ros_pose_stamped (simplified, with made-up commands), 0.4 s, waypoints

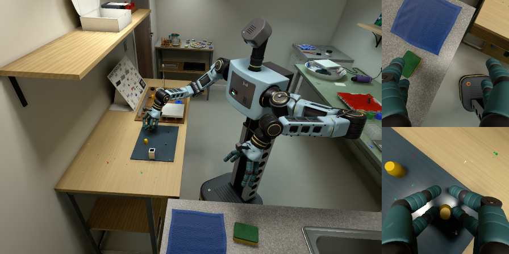R 571 -268 45, 53 10 -84, 18 -98 0, 10, tips 19 -13 130, 19 13 129, -19 17 130, -19 -18 131. L 402 390 239, 42 -4 -91, -9 -100 0, 112, tips 19 66 131, 19 -66 131, -19 -66 131, -19 66 131. Base. Camera 849 812 886, -38 -70 -60, -89 45 4
right_pose: {position: {x: 0.5707, y: -0.2682, z: 0.0452}, orientation: {x: -0.957, y: -0.086, z: -0.277, w: 0.025}}
right_gripper: {position: 0.0099}
right_thumb: {thumb_x: 0.0186, thumb_y: -0.0133, thumb_z: 0.1299}
right_index: {index_x: 0.0186, index_y: 0.0128, index_z: 0.1292}
right_middle: {middle_x: -0.0186, middle_y: 0.0174, middle_z: 0.1304}
right_ring: {ring_x: -0.0186, ring_y: -0.0178, ring_z: 0.1306}
left_pose: {position: {x: 0.4019, y: 0.3903, z: 0.2388}, orientation: {x: 0.975, y: -0.044, z: 0.216, w: 0.009}}
left_gripper: {position: 0.1117}
left_thumb: {thumb_x: 0.0186, thumb_y: 0.0661, thumb_z: 0.1310}
left_index: {index_x: 0.0186, index_y: -0.0661, index_z: 0.1310}
left_middle: {middle_x: -0.0186, middle_y: -0.0661, middle_z: 0.1310}
left_ring: {ring_x: -0.0186, ring_y: 0.0661, ring_z: 0.1310}
base: {forward: 0.0000, left: 0.0000, turn_left: 0.000}

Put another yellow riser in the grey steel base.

right_pose: {position: {x: 0.5708, y: -0.2682, z: 0.0448}, orientation: {x: -0.957, y: -0.086, z: -0.278, w: 0.025}}
right_gripper: {position: 0.0318}
right_thumb: {thumb_x: 0.0186, thumb_y: -0.0243, thumb_z: 0.1309}
right_index: {index_x: 0.0186, index_y: 0.0238, index_z: 0.1312}
right_middle: {middle_x: -0.0186, middle_y: 0.0243, middle_z: 0.1306}
right_ring: {ring_x: -0.0186, ring_y: -0.0247, ring_z: 0.1307}
left_pose: {position: {x: 0.4021, y: 0.3904, z: 0.2388}, orientation: {x: 0.975, y: -0.044, z: 0.217, w: 0.009}}
base: {forward: 0.0001, left: 0.0001, turn_left: 0.000}
